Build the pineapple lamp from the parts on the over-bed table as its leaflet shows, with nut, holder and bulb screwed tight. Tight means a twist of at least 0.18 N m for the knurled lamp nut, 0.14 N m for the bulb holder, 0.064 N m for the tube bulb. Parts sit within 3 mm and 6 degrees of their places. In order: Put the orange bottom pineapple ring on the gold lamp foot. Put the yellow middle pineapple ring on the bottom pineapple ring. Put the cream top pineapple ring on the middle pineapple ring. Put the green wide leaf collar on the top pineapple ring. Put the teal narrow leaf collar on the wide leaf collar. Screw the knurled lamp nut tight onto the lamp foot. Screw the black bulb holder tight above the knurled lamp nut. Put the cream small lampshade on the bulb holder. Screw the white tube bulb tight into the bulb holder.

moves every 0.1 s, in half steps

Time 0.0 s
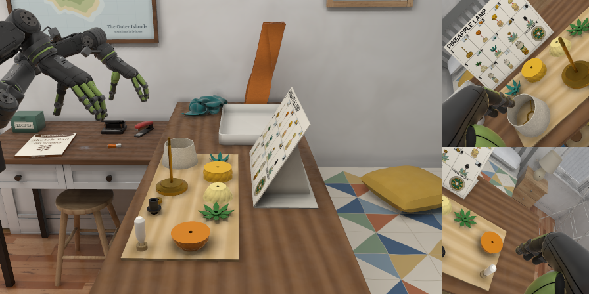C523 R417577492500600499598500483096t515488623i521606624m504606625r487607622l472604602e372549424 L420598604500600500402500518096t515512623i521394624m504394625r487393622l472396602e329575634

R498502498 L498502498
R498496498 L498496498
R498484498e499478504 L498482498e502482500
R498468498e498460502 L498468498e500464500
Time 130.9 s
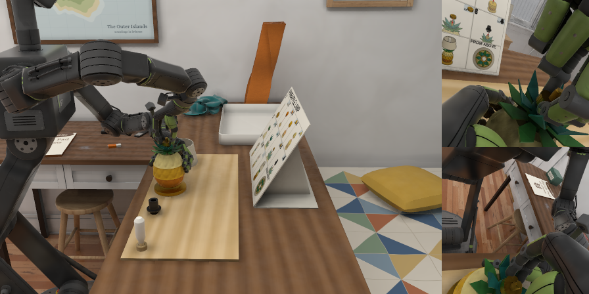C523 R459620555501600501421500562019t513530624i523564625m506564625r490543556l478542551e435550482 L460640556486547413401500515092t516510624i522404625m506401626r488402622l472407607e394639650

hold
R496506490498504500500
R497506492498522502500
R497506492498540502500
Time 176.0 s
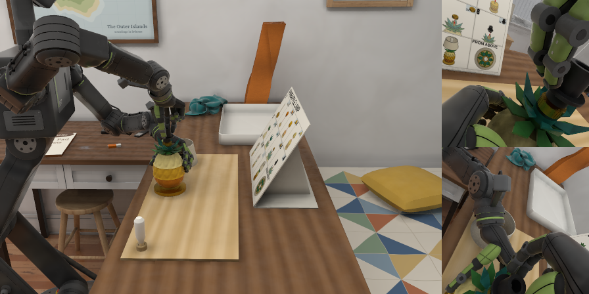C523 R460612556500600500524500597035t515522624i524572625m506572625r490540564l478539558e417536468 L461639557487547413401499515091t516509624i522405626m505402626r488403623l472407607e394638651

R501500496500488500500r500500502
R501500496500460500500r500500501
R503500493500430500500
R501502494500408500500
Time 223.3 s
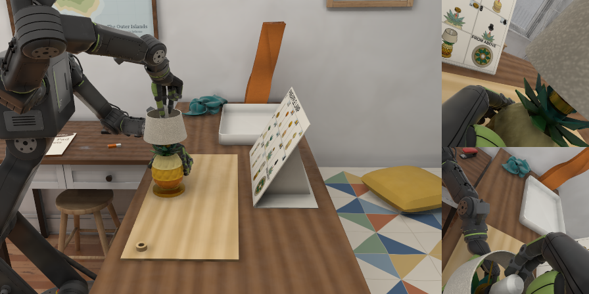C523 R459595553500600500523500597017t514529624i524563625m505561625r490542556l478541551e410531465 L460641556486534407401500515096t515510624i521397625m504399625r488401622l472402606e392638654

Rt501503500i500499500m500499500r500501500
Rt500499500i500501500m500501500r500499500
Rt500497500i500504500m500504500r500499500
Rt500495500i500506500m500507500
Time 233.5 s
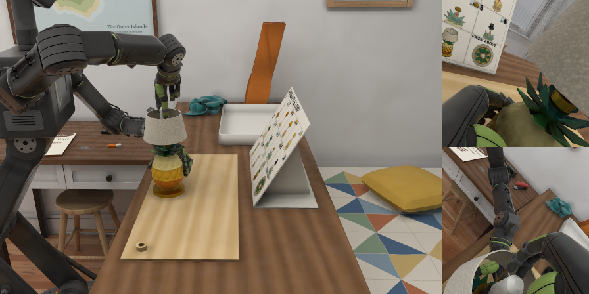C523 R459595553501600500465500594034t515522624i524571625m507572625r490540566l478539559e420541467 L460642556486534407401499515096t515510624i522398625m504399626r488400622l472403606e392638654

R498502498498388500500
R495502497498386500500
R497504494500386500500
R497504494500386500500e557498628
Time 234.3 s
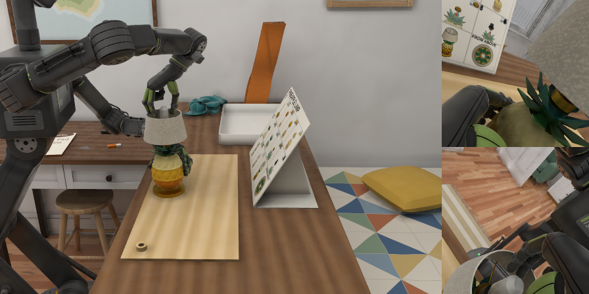C523 R458596553500600501411500454034t515522624i524571625m507572625r490540566l479539560e438541499 L460642556486534407401500515096t515509624i522398625m504399626r488400622l472404606e392638654

R499500492499386496500e486438604
R501502492500386498500e487460575
R501500492498388498500e490470557
R501500492500388498500e480460548
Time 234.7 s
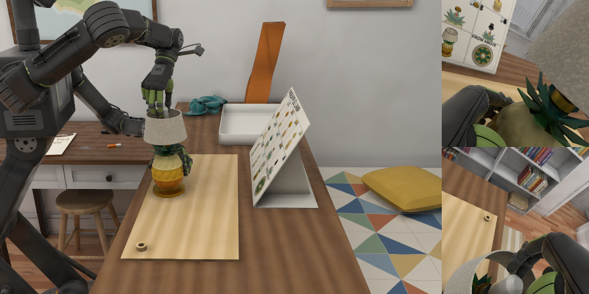C523 R458596553500600501477501403034t515522624i524571625m507572625r490540566l479539560e434531505 L460642556486534407401500515096t515509624i522398625m504399626r488400622l472404606e392638654

R501502494500388498500e466446540
R501500494500388498500e469456522
R503500493500386498500
R503500493500386498500 Lt499487503i499503501m499509500r500502500
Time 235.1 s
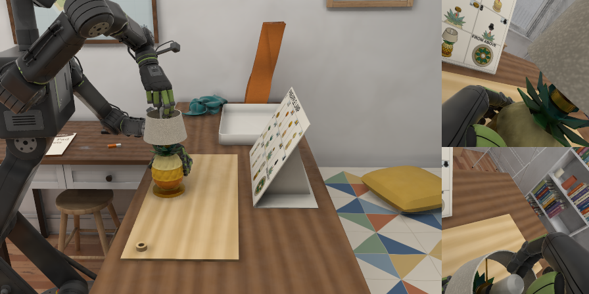C523 R458596553500600500558500419034t515522624i524571625m507572625r490540566l479539560e426524497 L460642556486534407401500515096t515509624i522398625m504399626r488400622l472404606e392638654

R503500493500388498500
R501500496500394498500
R501502494500412500500
R503502493500438500500
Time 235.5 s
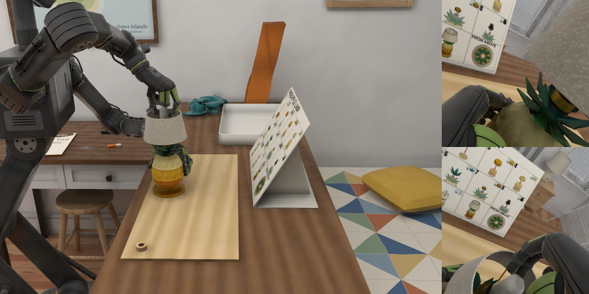C523 R459596553500600500597500477034t515522624i524571625m507572625r490540566l479539560e422531478 L460642556486534407401500515096t515509624i521397625m504399626r487401622l472404606e392638654

R503500495500470498500
hold
hold
hold
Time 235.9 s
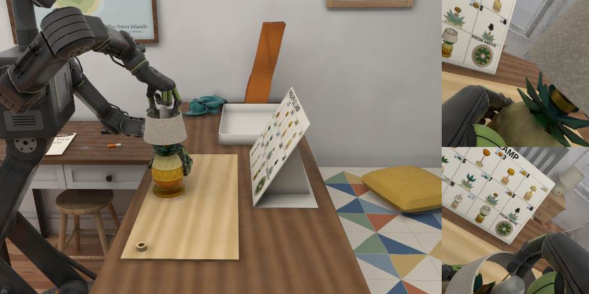C523 R459596553501600500599499485034t515522624i524571625m507572625r490540566l479539560e421533475 L460642556486534407401500515096t515509624i521397625m504399626r487401622l472404606e392638654

Rt500504500i500496500m500496500
R501502492
R501502492i500496500m500496500
R501502492500500502500t500503500i500496500m500496500
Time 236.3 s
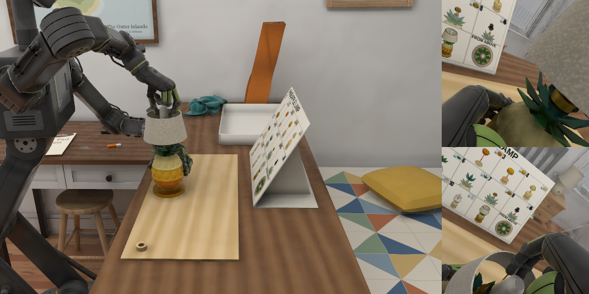C523 R459596553501600500599499485027t515526624i524567625m507568625r490540566l479539560e421533474 L460642556486534407401500515096t515509624i521397625m504399626r487401622l472404606e392638654

Rt500503500i500496500m500496500
R501500494i500496500m500496500
Rt500503500i500496500m500496500
Rt500499500i500495500m500496500
Ri500501500m500496500
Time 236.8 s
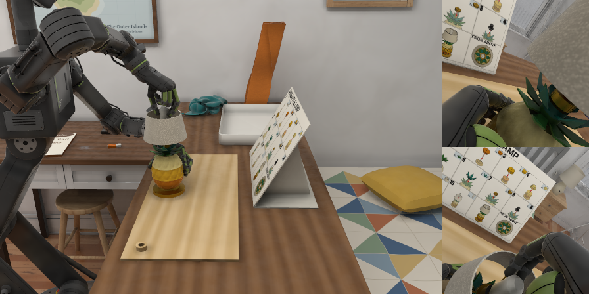C523 R459596553500600500599500485021t515526624i524563626m507563625r490540566l479539560e421533474 L460642556486534407401500515096t515509624i521397625m504399626r487401622l472404606e392638654

Rt500504499i499498499m500499499
Rt501515496i499495498m499496498r500501498l500501498
Rt501518495i499491497m499494497r500500497l501500497
Rm499493497
Ri498491497m500492497r500500497l501500497
Rr500500497
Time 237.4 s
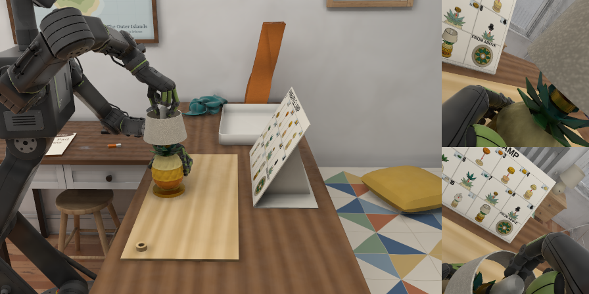C523 R459596553500600500599500485018t515529624i524562625m506562624r490540563l479539557e421533474 L460642556486534407401500515096t515509624i521397625m504399626r487401622l472404606e392638654

Rt502516495i498491497l500500498
R501500494502510500500r500500497l500500498
R501500494502534500500t502517495i499490497l500500498
R501502494500558500500r500501497l500501498
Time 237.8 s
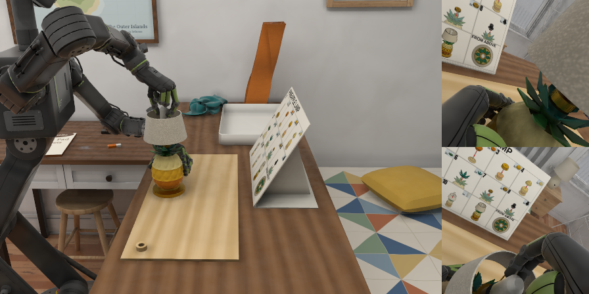C523 R459596553500600501597500474017t515529624i524562625m506562625r490540560l479540554e422532477 L460642556486534407401500515096t515509624i521397625m504399626r487401622l472404606e392638654

R501502494498576500500l500501498e535452632
R499502494498586500500t502519494i498490497m500492497r500501498
R499502494500590500500t502522493i498489496m500491496r500501498
R499502494500590500500l500501499
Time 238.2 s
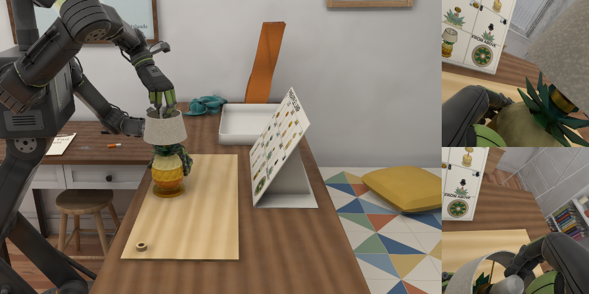C523 R459596553500600500564500423017t515529624i524562625m507562625r490541557l478541552e427526493 L460642556486534407401500515096t515509624i521397625m504399626r487401622l472404606e392638654

R499502494500590500500r499501499e524492616
R499502494500590500500m499490496r499501499e515490611
R499502494500590500500
R499502494500588502500e518506588
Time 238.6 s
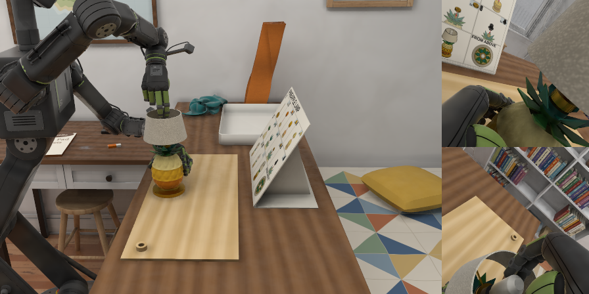C523 R458596553501600500502500400017t514529624i525562625m506561625r490542556l478541551e430526505 L460642556486534407401500515096t515509624i521397625m504399626r487401622l472404606e392638654

R499502494500588502500
R499502494500590500500
R499502494500590500500
R499502494500588500500t504522493r500501500e512512547
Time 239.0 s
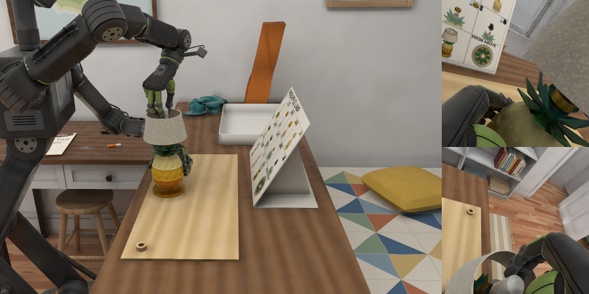C523 R458596553500600500439500420017t514529624i524561625m506561625r490542556l478541551e432529508 L460642556486534407401500515096t515509624i521397625m504399626r487401622l472404606e392638654

R499502494500590500500 Lt497486503i501504501m500508500
R499502494500582500500
R499502492502570500500
R499502494502552500500
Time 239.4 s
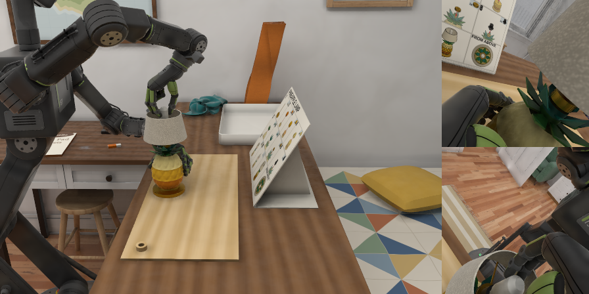C523 R458596553501600500407500464017t512529624i525561625m506562625r490543556l478541551e433530504 L460642556486534407401500515096t515509624i522398625m504399625r487401622l472404606e392638654

R497502494500526500500t509523492i497490497
hold
hold
R499502494500514500500t512523492m499489495
